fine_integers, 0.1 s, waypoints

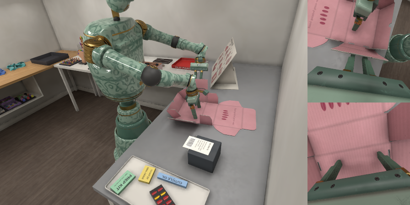R 514 -28 17, 22 0 -98, 0 -100 0, 107. L 480 163 122, -1 -47 -88, -100 3 0, 22. Base. Camera 690 -937 671, -39 76 -52, 92 38 -13
51411,-2799,1660,31212,61,3423,10672,47989,16293,12197,19161,-19814,4772,2215,0,0,0

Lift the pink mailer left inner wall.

51359,-2940,937,31075,114,3250,10808,48704,18980,13565,19487,-20261,4117,2915,2,8,7
